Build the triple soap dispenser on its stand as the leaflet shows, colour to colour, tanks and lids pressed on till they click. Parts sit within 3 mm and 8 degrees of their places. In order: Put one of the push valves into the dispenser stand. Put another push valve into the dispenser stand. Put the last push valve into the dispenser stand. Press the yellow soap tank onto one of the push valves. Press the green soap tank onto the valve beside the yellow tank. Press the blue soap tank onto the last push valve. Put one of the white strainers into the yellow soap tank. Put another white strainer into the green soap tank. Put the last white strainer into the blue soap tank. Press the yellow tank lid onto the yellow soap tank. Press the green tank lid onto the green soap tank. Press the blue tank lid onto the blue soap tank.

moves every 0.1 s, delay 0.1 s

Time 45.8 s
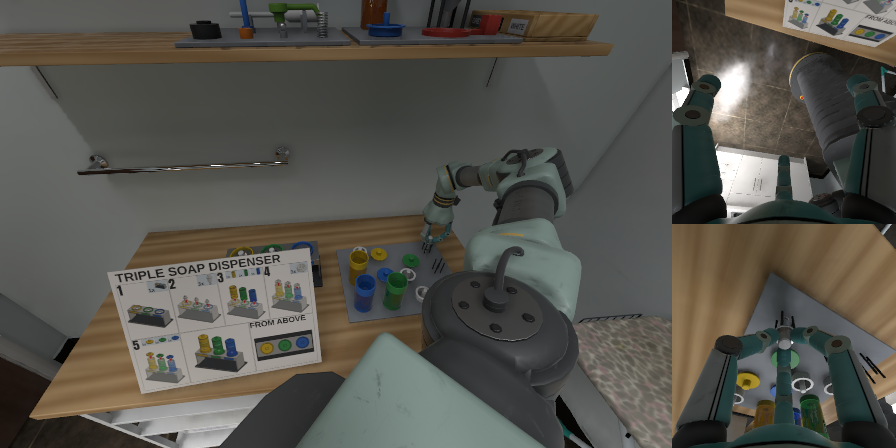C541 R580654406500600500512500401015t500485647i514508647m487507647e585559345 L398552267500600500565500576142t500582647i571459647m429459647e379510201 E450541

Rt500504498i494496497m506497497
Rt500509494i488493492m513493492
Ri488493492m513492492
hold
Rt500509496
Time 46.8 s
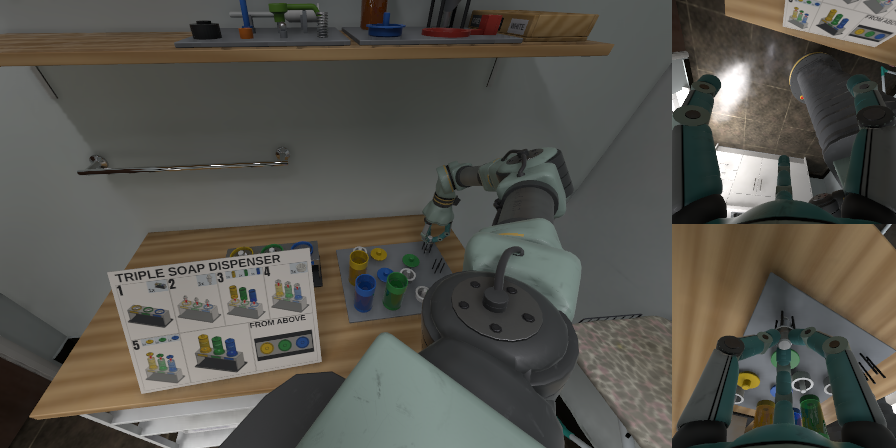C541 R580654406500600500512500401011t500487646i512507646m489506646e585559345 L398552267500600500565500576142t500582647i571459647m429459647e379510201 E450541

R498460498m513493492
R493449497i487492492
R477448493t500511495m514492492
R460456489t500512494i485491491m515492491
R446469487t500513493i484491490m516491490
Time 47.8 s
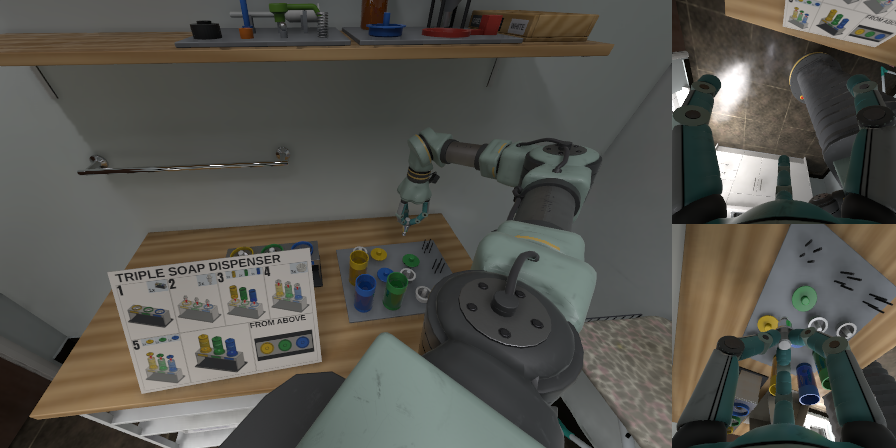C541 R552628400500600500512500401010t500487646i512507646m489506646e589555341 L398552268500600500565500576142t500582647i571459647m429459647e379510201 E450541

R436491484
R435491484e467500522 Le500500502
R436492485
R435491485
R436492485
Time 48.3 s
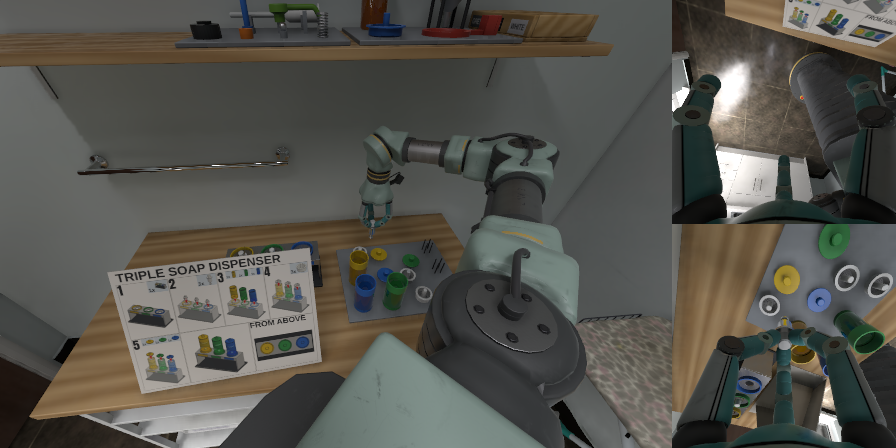C541 R524625394500600500512500401010t500487646i512507646m489506646e578555350 L398552268500600500565500576142t500582647i571459647m429459647e379510201 E450541

R436493484
R436494484
R436495484
R439495485
R444497486t500512494i485490490
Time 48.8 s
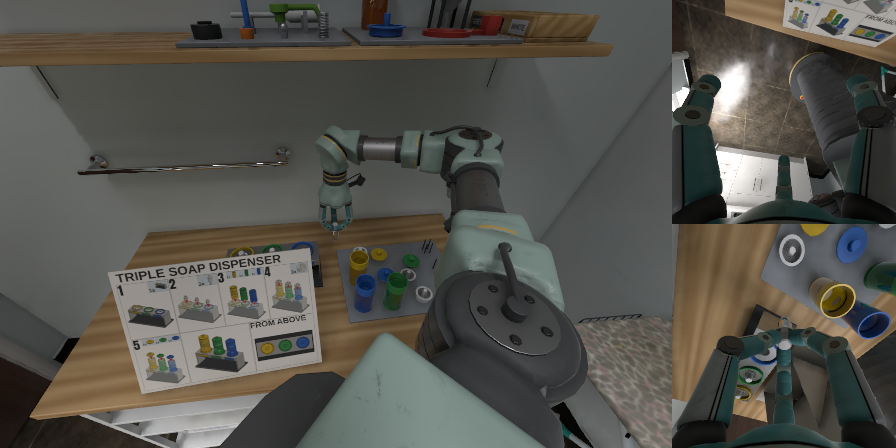C541 R496623388500600500512500401010t500487646i512507646m489506646e559555358 L398552267500600500565500576142t500582647i571459647m429459647e380510201 E450541

R452500488
R461503490e462500507
R473504492
R483504495
R492503497
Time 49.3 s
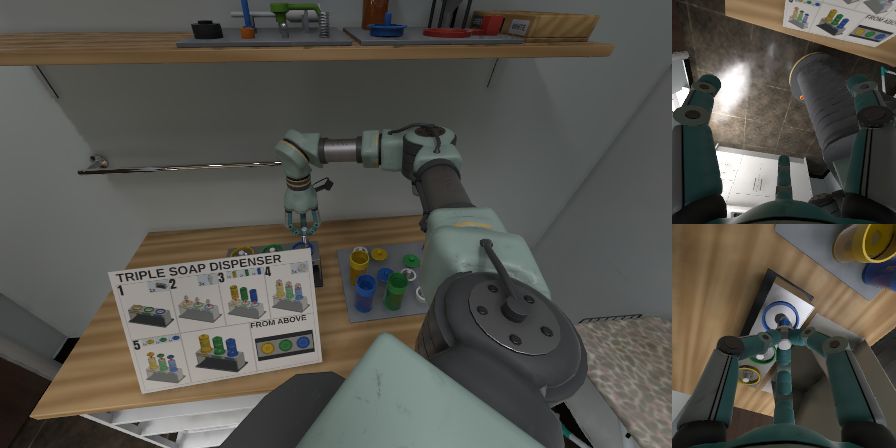C541 R475624384500600500512500401010t500487646i512507646m489506646e543555362 L398552267500600500565500576142t500582647i571459647m429459647e380510201 E450541

R496503498
R499501498
hold
hold
R500505499
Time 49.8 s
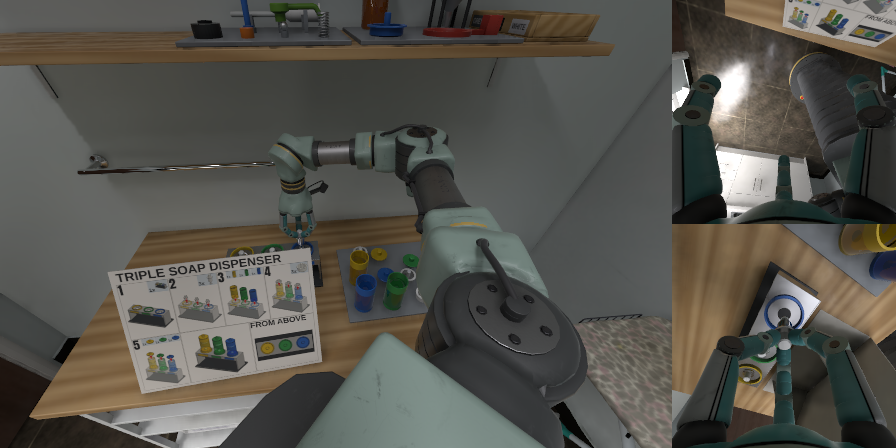C541 R473625384500600500512500401010t500487646i512507646m489506646e540556363 L398552267500600500565500576142t500582647i571459647m429459647e380510201 E450541

R500512499
R500520499
R500524499
R500524499
R501523498
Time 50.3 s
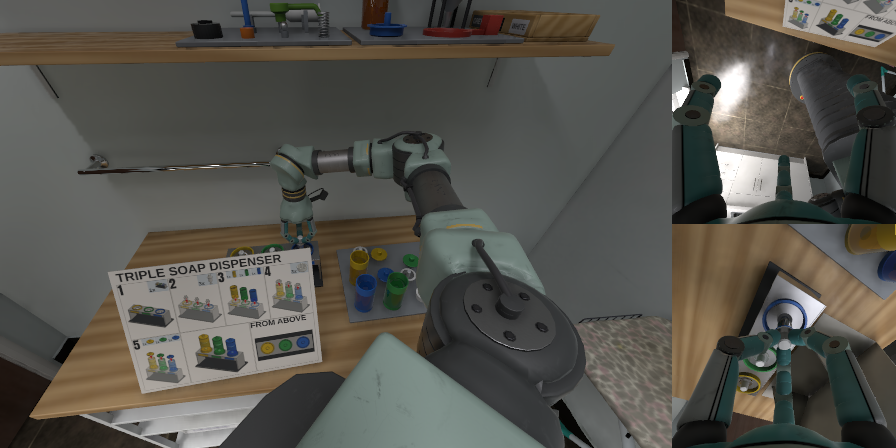C541 R473633384500600500512500401010t500487646i512507646m489506646e539559363 L398552267500600500565500576142t500582647i571459647m429459647e380510201 E450541

R500520498
R500517498
R500512498
R500508498t500509495i489492493m512493493
Rt500503499i496497498m504498498
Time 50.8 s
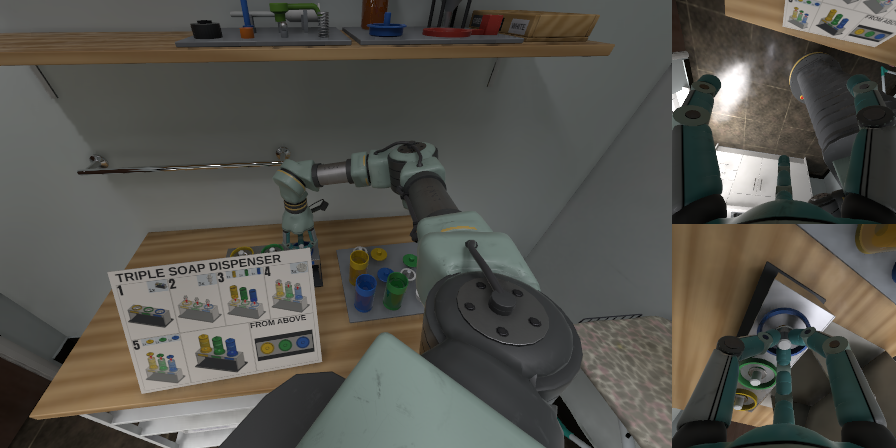C541 R473641384500600500512500401010t500487646i512507646m489506646e538563362 L398552267500600500565500576142t500582647i571459647m429459647e380510201 E450541

Rt500499500i500501500m499500500
Rt500498500i501501500m498501500
R500500499t500497500i502502500m497502500
Rm497502500
hold
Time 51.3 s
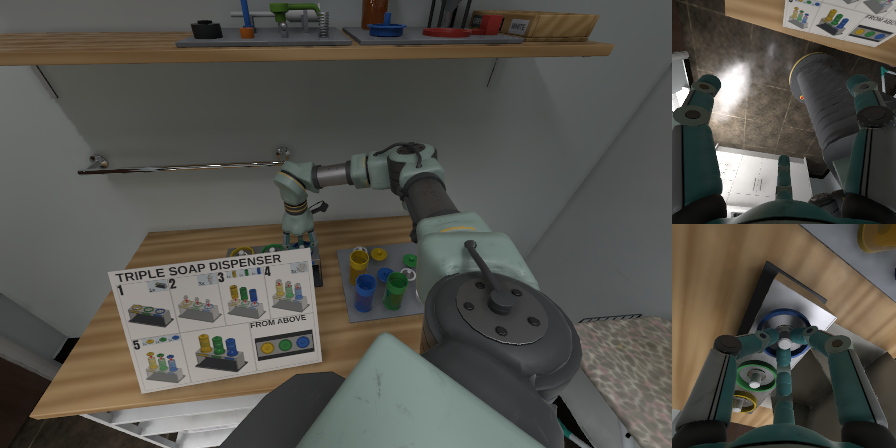C541 R473642384500600500512500401016t500484646i514508646m487507646e538564362 L398552268500600500565500576142t500582647i571459647m429459647e380510202 E450541

Ri502501500
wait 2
R500489498
R503479498i502501501
R514468496t500499500i500500501m499501500
R529464493t500495500i503502501m495503500
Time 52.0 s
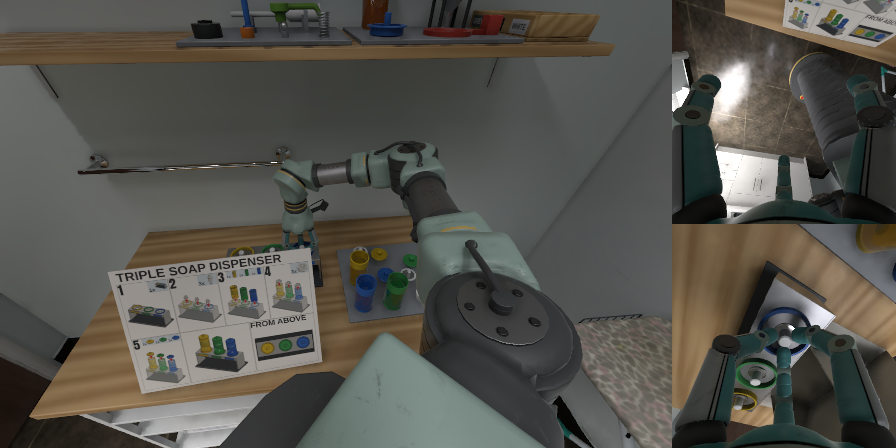C541 R473640384500600500512500401019t500483646i516509646m485508646e539563362 L398552267500600500565500576142t500582647i571459647m429459647e380510201 E450541

R544468489t500486500i510506500m488507500
R555477487t500479500i518510500m481511500
R561487486t500479500i519511500m481511501
R562492486t500486500
R559497487
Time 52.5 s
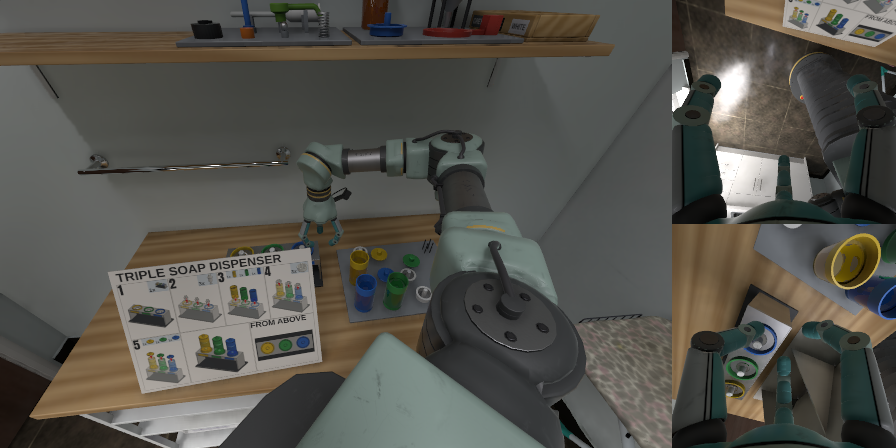C541 R491628380499600501512501401056t500463646i531518646m469518646e558557359 L398552267500600500565500576142t500582647i571459647m429459647e380510202 E450541

R554502487m497502500
R544509489
R533513491
R521514494
R511512497
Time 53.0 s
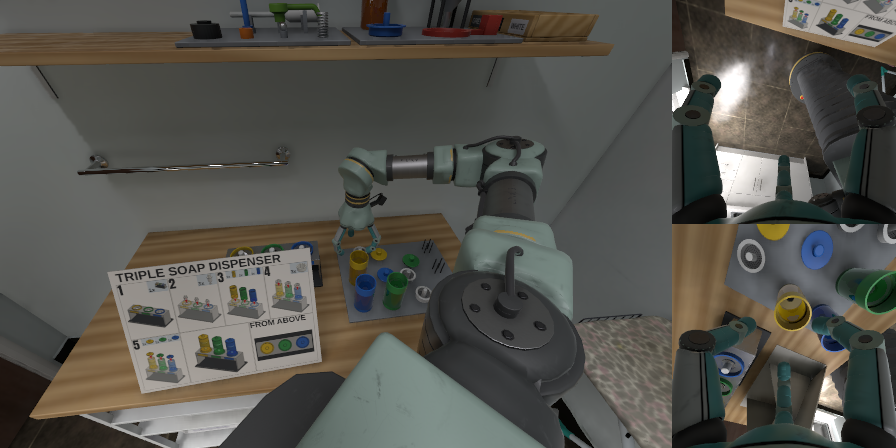C541 R514631375500600500512500401071t500456646i538522646m462522647e579557349 L398552268500600500565500576142t500582647i571459647m429459647e379510202 E450541

R504509498
R501505499
R500502499
hold
hold
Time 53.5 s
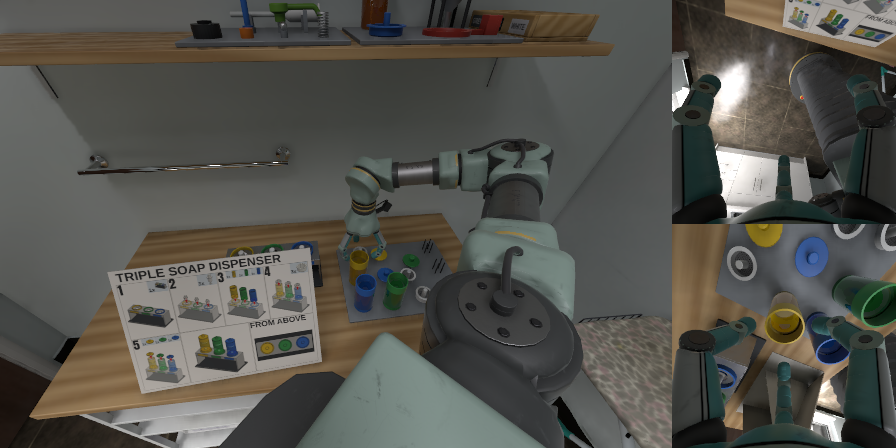C541 R516635375500600500512500401071t500456646i538522646m462522647e579557349 L398552268500600500565500576142t500582647i571459647m429459647e380510202 E450541

hold
R501505499
R502512499
R502520499
R501523499
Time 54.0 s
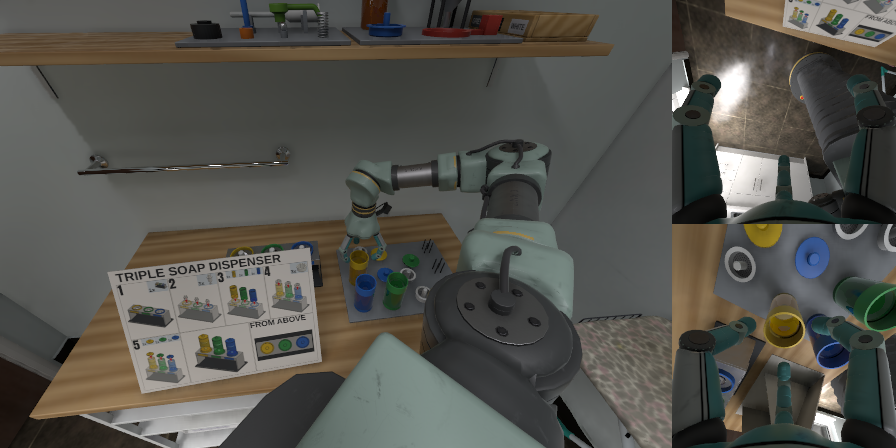C541 R516638375500600500512500401071t500456646i538522646m462522647e579557349 L398552268500600500565500576142t500582647i571459647m429459647e380510202 E450541

R500522499
R500519499
R500512498
R500505498
hold
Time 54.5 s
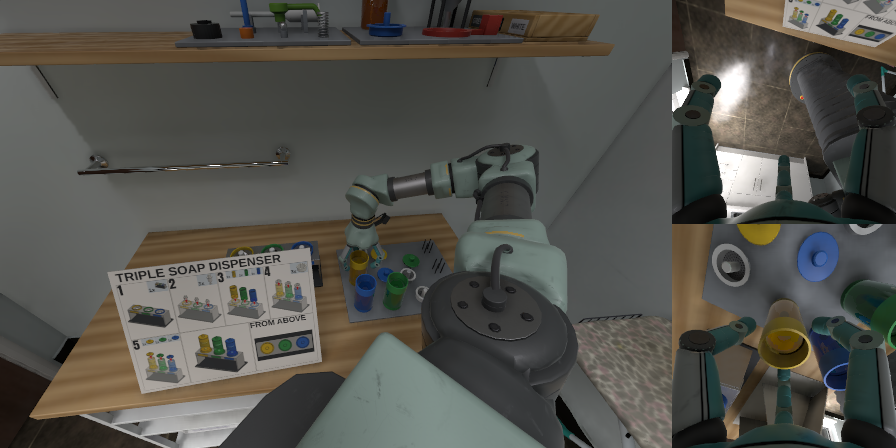C541 R516646375500600500512500401071t500456646i538522646m462522647e577559350 L398552268500600500565500576142t500582647i571459647m429459647e380510201 E450541

Rt500504500i497498500m504498500
Rt500512500i490494500m511494500
hold
Rt500512500i490494500m510494500
Rt500503499i496498499m504497498
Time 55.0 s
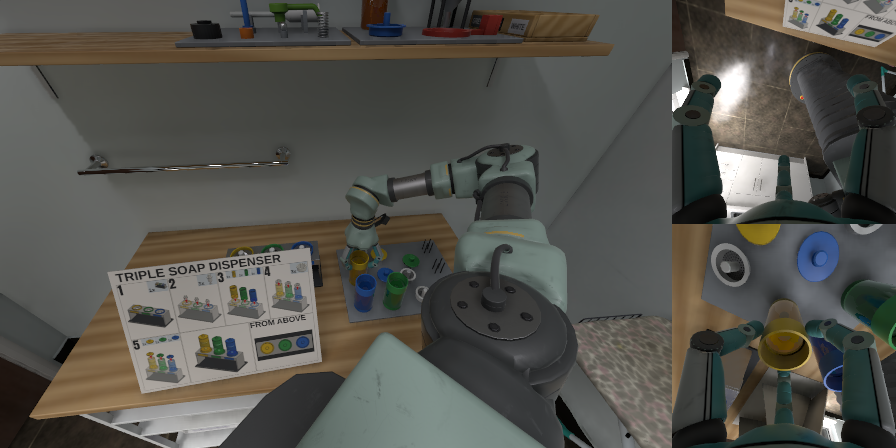C541 R516647375500600500512500401053t500466647i530518646m470517647e577559350 L398552268500600500565500576142t500582647i571459647m429459647e380510202 E450541

Rt500515494i481489492m520488491
Rt500528487i466480480m534480479
Rt500533483i460477474m540477474
Ri461477474m539478474
Rm538478475
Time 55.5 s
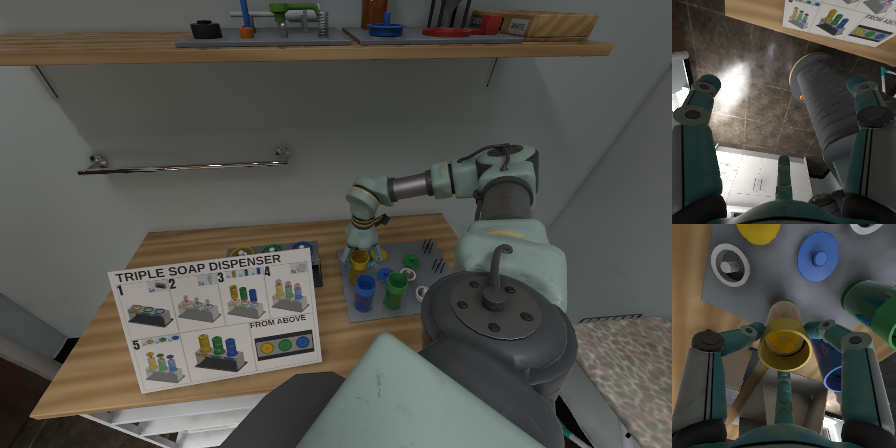C541 R516647375500600500512500401048t500468646i528517646m473516645e577559350 L398552268500600500565500576142t500582647i571459647m429459647e380510202 E450541

hold
hold
R500488499
R499475499
R496457499
R490444498
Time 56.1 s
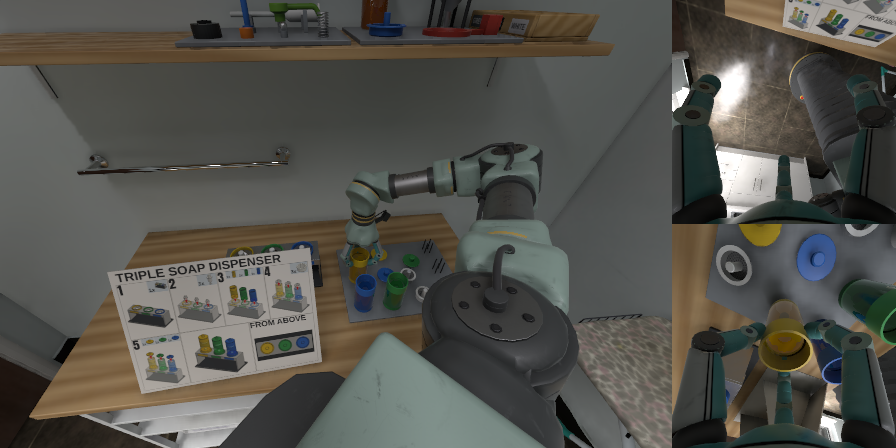C541 R516642375500600500512500401048t500469645i528518646m473516645e578559350 L398552268500600500565500576142t500582647i571459647m429459647e380510201 E450541

R480438499
R468440499e478489513 Le500500503
R456448500
R446457501t500531485i462475474m538478475
R440467501
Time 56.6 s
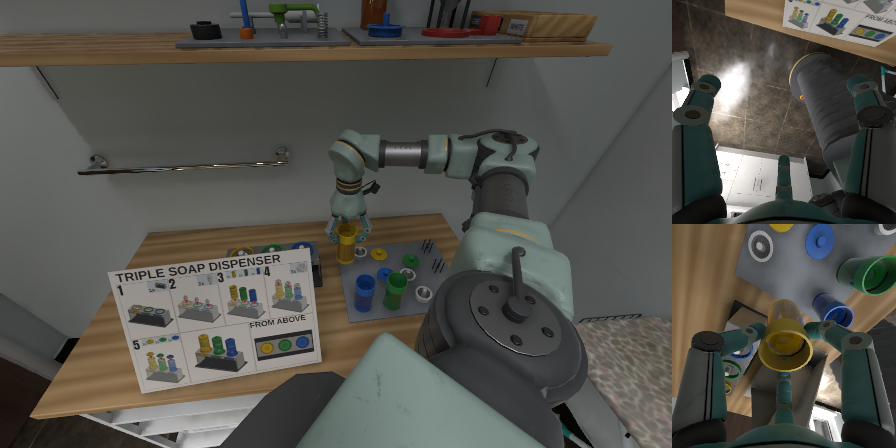C541 R504618376499600500512500401048t500469645i528518646m473516645e573555353 L398552268500600500565500576142t500582647i571459647m429459647e379510202 E450541

R435476501
R433483500
R432489500
R432493500
R432496500
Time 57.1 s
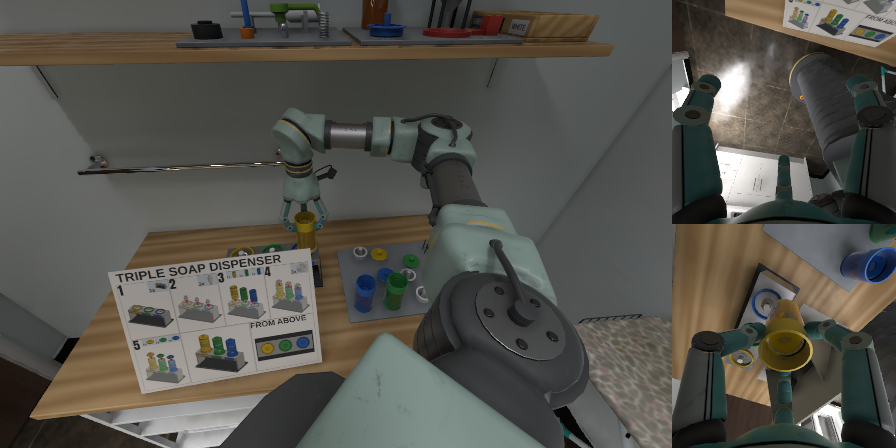C541 R476610377500600500512500401048t500469645i529517646m473516645e548551361 L398552267500600500565500576142t500582647i571459647m429459647e380510201 E450541

R431498501
R431499501
R433500501
R438501500
R447503500
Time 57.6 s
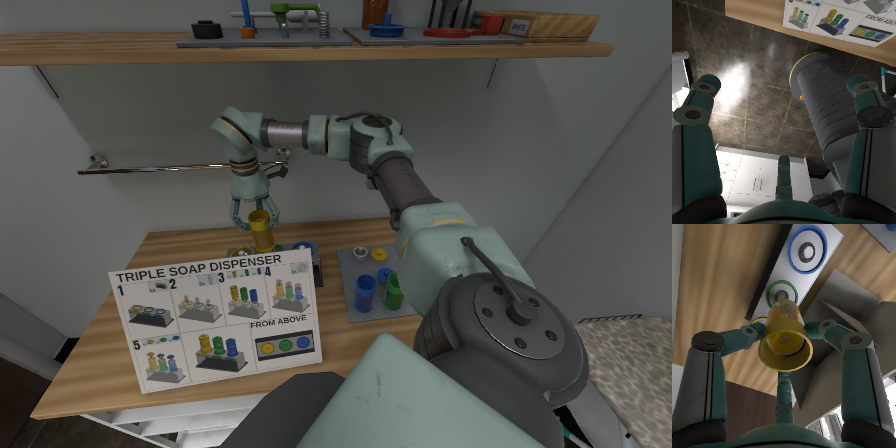C541 R446610378500600499512499401048t500469645i529517646m473516645e518551362 L398552267500600500565500576142t500582647i571459647m429459647e380510201 E450541

R457505499
R470506499
R481506499
R491505500
R497504499
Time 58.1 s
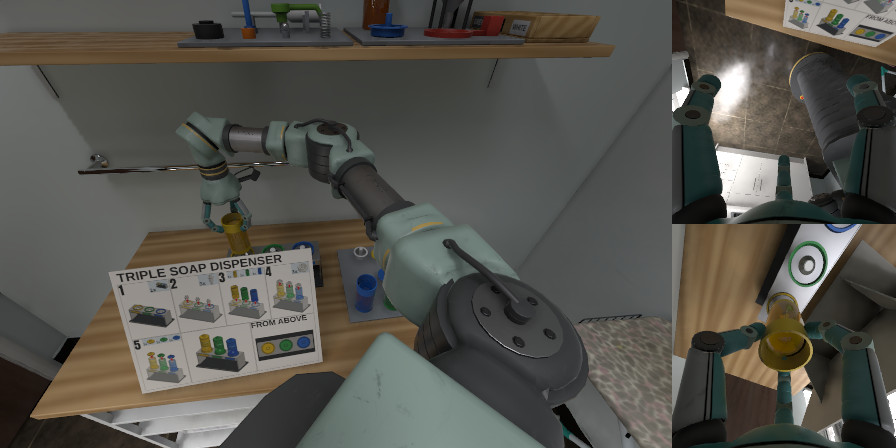C541 R430613379500600500512500401048t500469645i529517646m473516645e499552358 L399552267500600500565500576142t500582647i571459647m429459647e381510201 E450541

hold
hold
R501498499
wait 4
Ri462474474m538479476
R502498498
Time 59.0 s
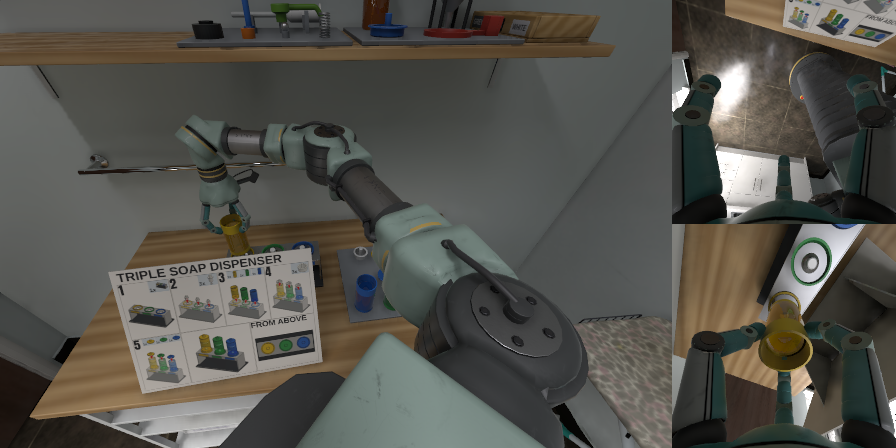C541 R429614379500600500512500401048t500469645i529517646m473516645e497553357 L398552267500600500565500576142t500582647i571459647m429459647e380510201 E450541

hold
hold
hold
R501503499
R501508499
R501513498
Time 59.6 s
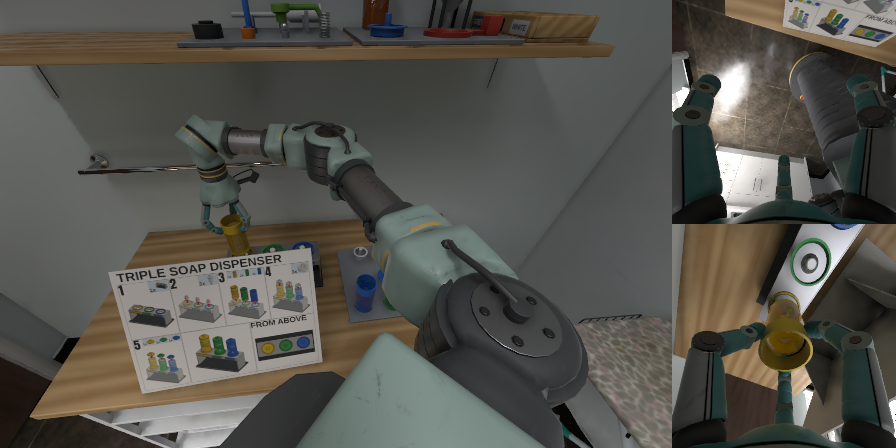C541 R430614379500600500512500401048t500469645i529517646m473517645e498553357 L398552267500600500565500576142t500582647i571459647m429459647e380510201 E450541

R501514498
R501514498
R501513499
R501511499
R501510499
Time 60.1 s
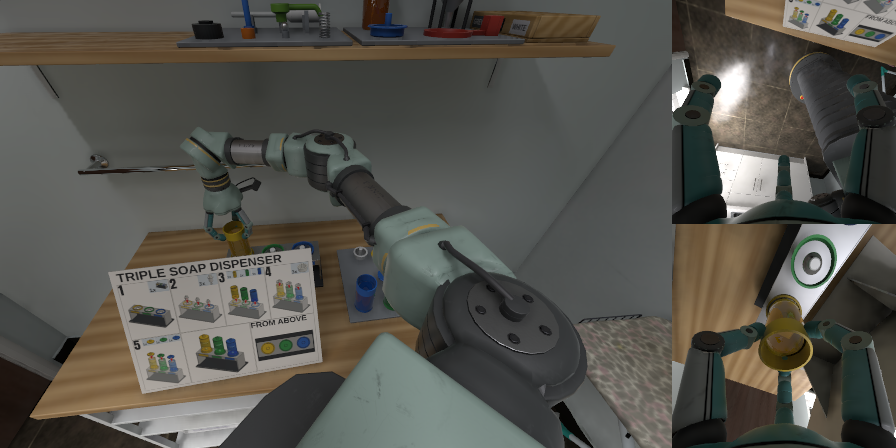C541 R430621379500600500512500401048t500469645i529517646m473517645e498557357 L398552267500600500565500576142t500582647i571459647m429459647e380510201 E450541

R501508498
R501509498
R502511498
R502512499
hold
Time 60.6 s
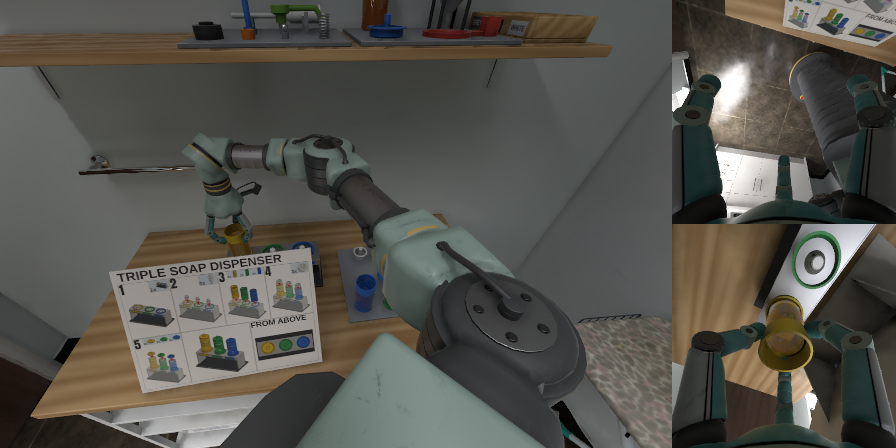C541 R429623379499600501512501401048t500469645i529517645m473517645e497559358 L398552268500600500565500576142t500582647i571459647m429459647e380510202 E450541

R502511499i461478475m538478475
hold
hold
R502506499
R501502499
R501499499
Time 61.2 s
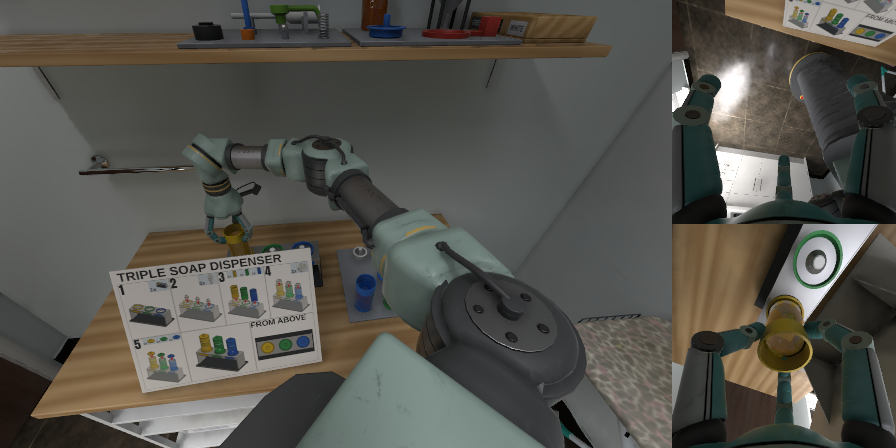C541 R429623379499600501512501401048t500468645i529517645m473516645e496559357 L398552268500600500565500576142t500582647i571459647m429459647e380511202 E450541

R501497498t500525490i469482484m530482484
Rt500509497i488493496m511493496
Rt500499500i500500501m499500500
Rt500498500i501501500m498501500
Rt500497500i502501500m498501500
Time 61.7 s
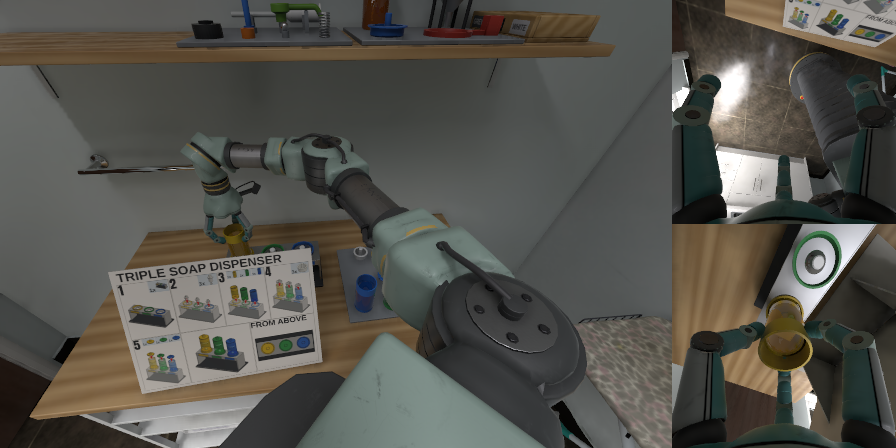C541 R429623379500600500512500401051t500467646i530517646m472517646e497558357 L398552267500600500565500576142t500582647i571459647m429459647e380510201 E450541

Rt500497500i503502500m497502500
Rt500495500i504503500m495503500
R501498499t500495501
Ri502501501m496502501
hold
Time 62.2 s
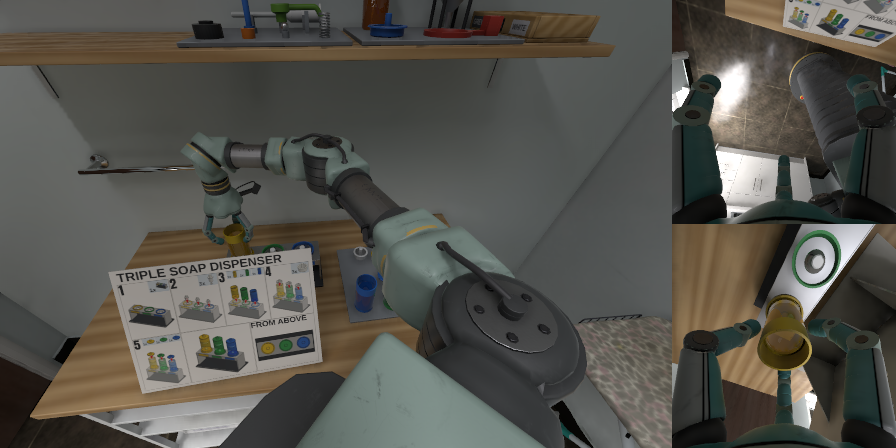C541 R429623378500600500512500401062t500461646i534520646m467520646e497558357 L398552267500600500565500576142t500582647i571459647m429459647e380510201 E450541

hold
hold
R501489499
R503478499
R514466500i501500500
R529464501t500497500i503502500m497501500
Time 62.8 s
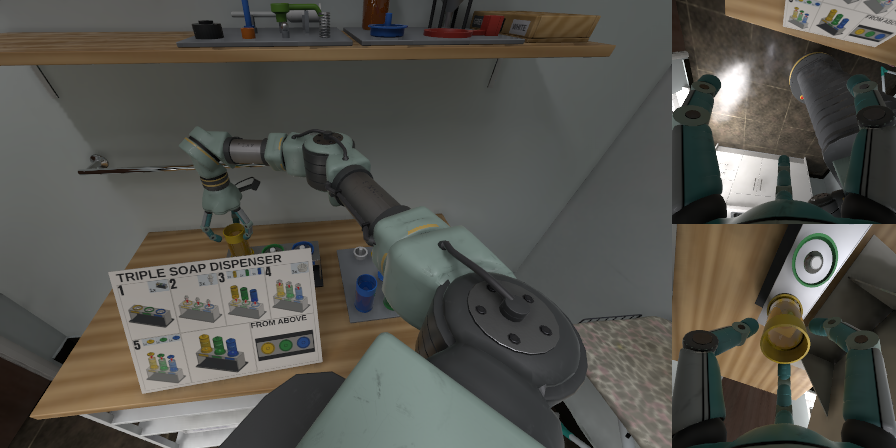C541 R429618379500600500512500401066t500459647i535520647m465521647e497556357 L398552267500600500565500576142t500582647i571459647m429459647e380510201 E450541

R547472504
R560485505
R568497505
R569503504500499500500
R569506502
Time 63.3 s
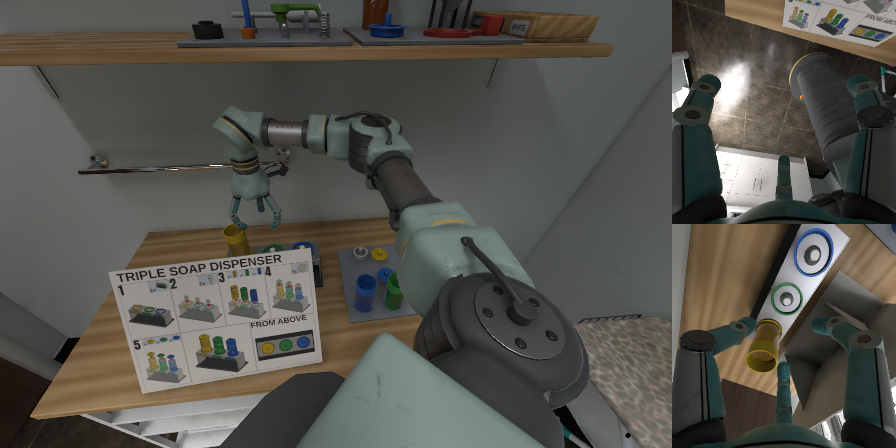C541 R451610381499600501512501401071t500456647i538522647m462522647e517551362 L398552267500600500565500576142t500582647i571459647m429459647e380510201 E450541

R568507499
R568507496499499499500
R567508492499498499500
R567509489
R567509485500498500500
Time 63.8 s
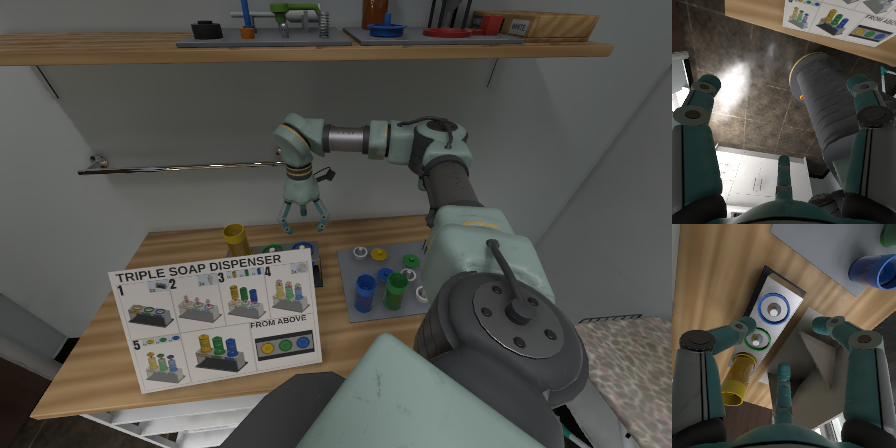C541 R481614380500600500514501401071t500456647i538522647m462522647e547553362 L398552267500600500565500576142t500582647i571459647m429459647e380510201 E450541

R566509482
R565508479500498500500
R563509476
R562510473499498499500
R560512470
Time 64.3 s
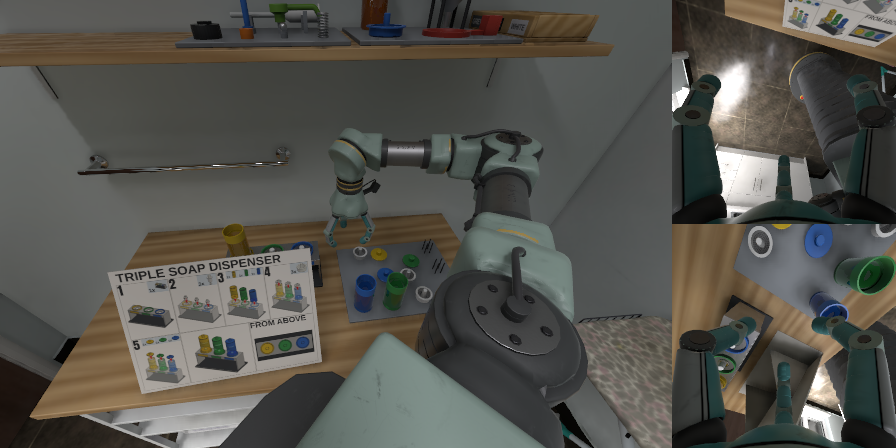C541 R509619372499600501516501401071t500456647i538522647m462522647e574555352 L398552267500600500565500576142t500582647i571459647m429459647e380510201 E450541

R559514469
R556517469500499500500e547500460
R552520470e541501460 Le500502502
R543522474500499500500
R533522480
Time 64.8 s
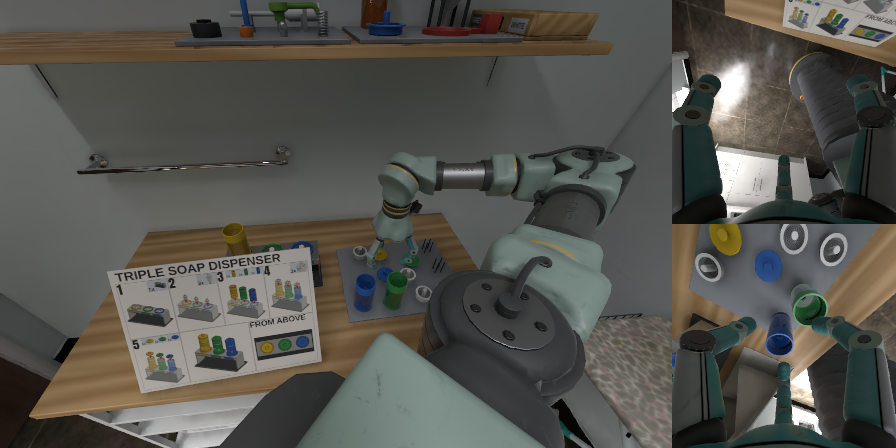C541 R534626359500600500518500402071t500456647i538522647m462522647e596554335 L398552268500600500565500576142t500582647i571459647m429459647e379510202 E450541

R520520486
R511516492
R505510496
R502506498
R501503498
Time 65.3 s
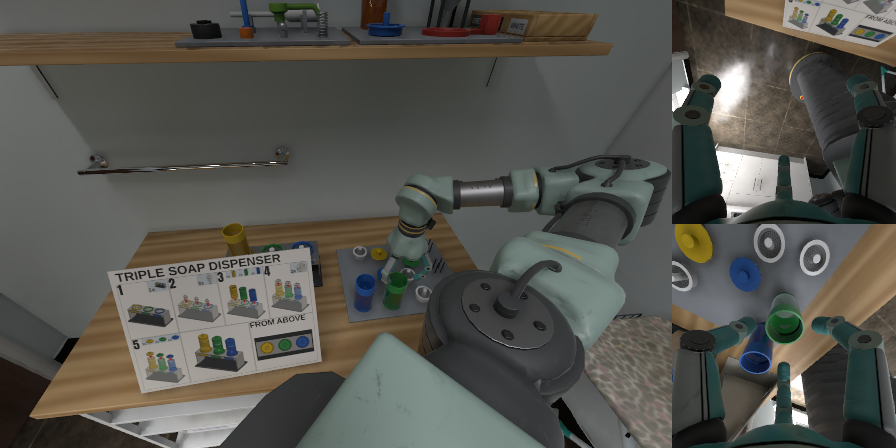C541 R541634355500600500518500402071t500456647i538522647m462522647e603554327 L398552268500600500565500576142t500582647i571459647m429459647e379511202 E450541

hold
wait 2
R500498499
R500499499
R499505499
R499512498
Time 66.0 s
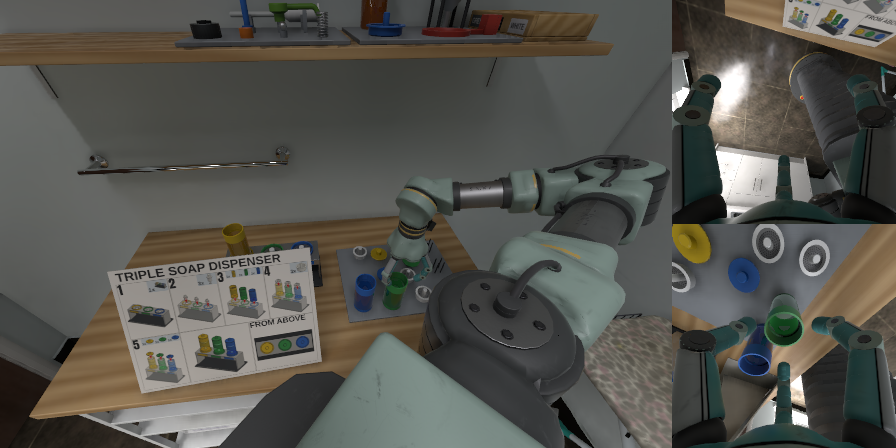C541 R541635355500600500518500402071t500456647i538522647m462522647e603554328 L398552268500600500565500576142t500582647i571459647m429459647e379511202 E450541

R499519498
R500522498
R500522498
R500519498
R500512499
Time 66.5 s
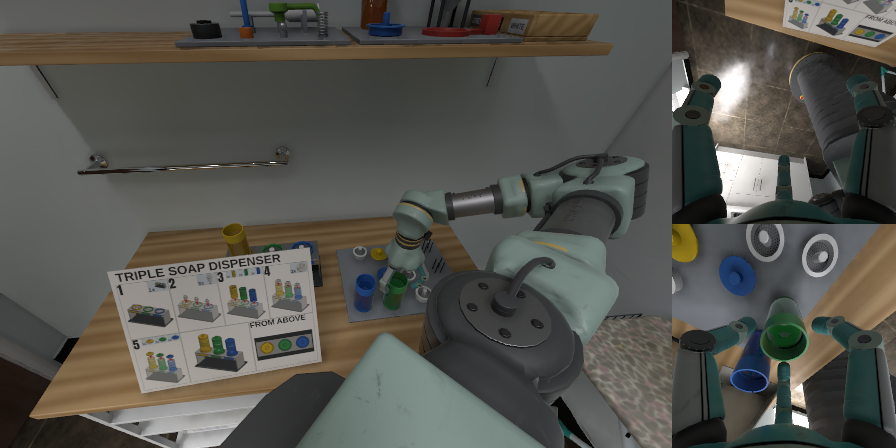C541 R541644354500600500518500402071t500456647i538522647m462522647e600555330 L398552268500600500565500576142t500582647i571459647m429459647e379511202 E450541

hold
hold
Rt500504500i496498500m504498500
Rt500512500i490494500m511494500
Rt500512500i490494500
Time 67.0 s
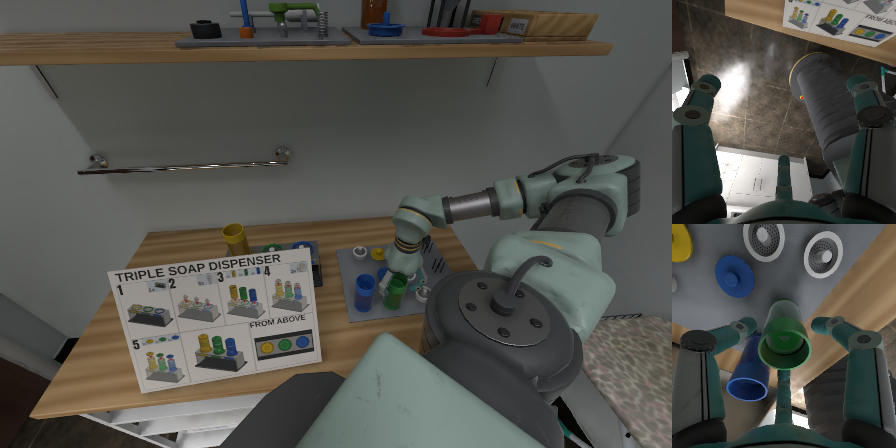C541 R541646355500600500518500402068t500458647i536521647m463521647e599555332 L398552268500600500565500576142t500582647i571459647m429459647e379511202 E450541

Rt500512500i490494500m511494500
Rt500508498i490494497m510494497
Rt500520492i474485487m525485488
Rt500531484i461477474m538478475
Rt500531484
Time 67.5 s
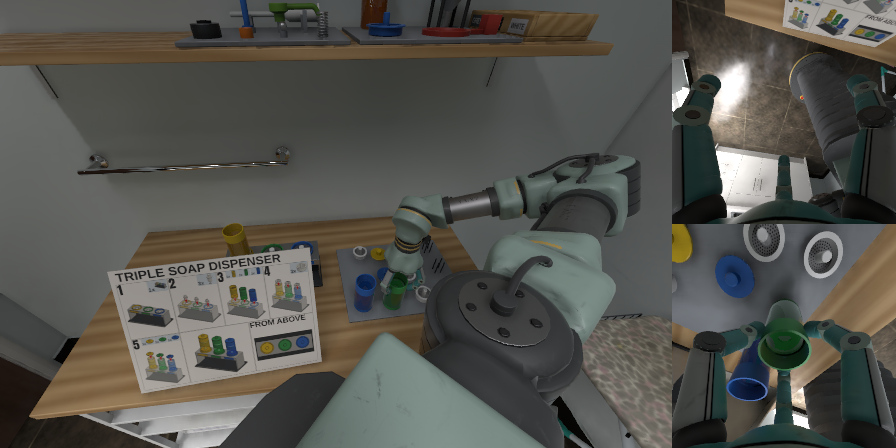C541 R541646355500600500518500402049t500468647i528517646m472516647e599555332 L398552268500600500565500576142t500582647i571459647m429459647e379511202 E450541

Rt500532484i461477475m539477474
Rt500532484i461477474m539477473
Rm539476473
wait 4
R499498499
hold
hold
hold
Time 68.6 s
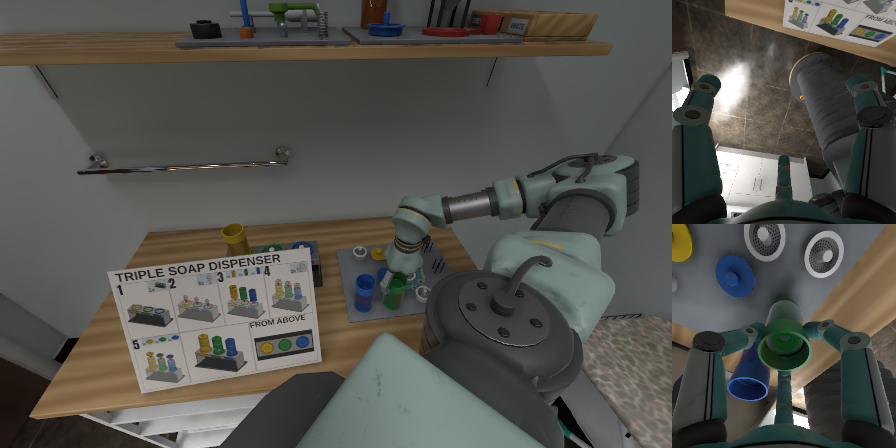C541 R540646355500600500518500402048t500469646i528517646m472517646e599555332 L398552268500600500565500576142t500582647i571459647m429459647e379511202 E450541

R500489498
R500477498e506500492
R499460499e509499490
R496447500e508499491
R492439501
R487436503
